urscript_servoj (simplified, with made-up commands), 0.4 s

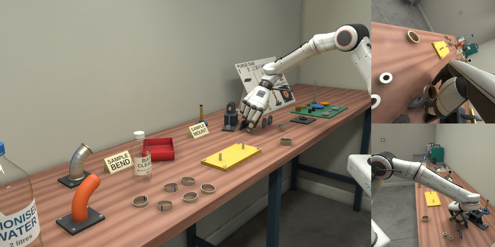R joints 49 30 89 -112 -84 62, 550 -345 21, 29 -12 -95, 37 93 0, 37, tips 21 26 176, 21 107 178, 9 62 105, -14 57 93, -31 56 85. Torso joints 506. Base. Camera 713 1228 525, 10 -95 -29, -100 -9 -4
servoj([0.8589, 0.5303, 1.5533, -1.9614, -1.4735, 1.0887])
rq_move(186)
set_thumb([0.021, 0.026, 0.176])
set_index([0.021, 0.107, 0.178])
set_middle([0.009, 0.062, 0.105])
set_ring([-0.014, 0.057, 0.093])
set_little([-0.031, 0.056, 0.085])
set_torso([0.506])
set_base([0.000, 0.000, 0.0000])

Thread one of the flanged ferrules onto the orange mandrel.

servoj([0.8579, 0.5291, 1.5520, -1.9637, -1.4756, 1.0946])
rq_move(195)
set_thumb([0.021, 0.030, 0.176])
set_index([0.021, 0.102, 0.178])
set_little([-0.030, 0.055, 0.085])
